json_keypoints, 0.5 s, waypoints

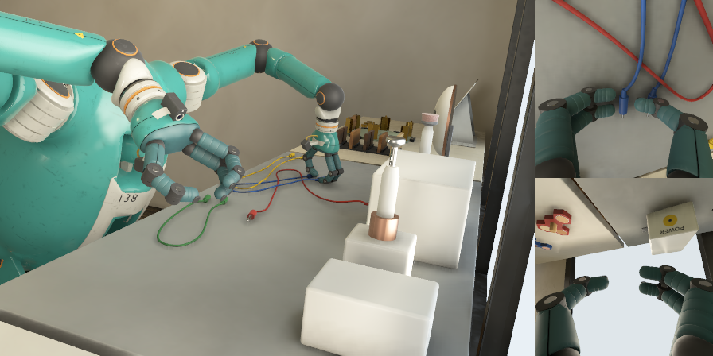R 510 -381 1003, 78 -25 -57, 30 95 1, 37, tips 0 -28 129, 12 27 130, -12 27 130. L 405 455 826, -6 16 -99, -87 47 13, 23, tips 0 22 129, 12 -18 131, -12 -18 130. Base. Camera 789 -924 1189, -35 90 -25, 92 38 8
{"right": {"points": [415.8, -351.2, 1071.4, 500.9, -408.0, 1002.5, 518.3, -353.6, 1002.9], "thumb": [0.0, -27.5, 129.4], "index": [11.5, 26.6, 130.4], "middle": [-11.5, 26.6, 130.4]}, "left": {"points": [412.4, 435.4, 944.3, 386.0, 464.7, 828.9, 423.6, 444.5, 823.2], "thumb": [0.0, 22.0, 129.3], "index": [11.5, -18.0, 130.7], "middle": [-11.5, -18.5, 130.5]}, "base": [0.0, 0.0, 0.000]}

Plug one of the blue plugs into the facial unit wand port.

{"right": {"points": [415.6, -351.3, 1071.4, 500.8, -407.8, 1002.6, 518.1, -353.9, 1002.9], "thumb": [0.0, -27.3, 129.1], "index": [11.5, 26.4, 130.3], "middle": [-11.5, 26.4, 130.3]}, "left": {"points": [412.7, 435.1, 938.1, 392.4, 461.1, 821.8, 417.6, 447.5, 818.0], "thumb": [0.0, 15.4, 129.4], "index": [11.5, -9.6, 130.9], "middle": [-11.5, -9.3, 130.5]}, "base": [0.1, 0.0, 0.000]}
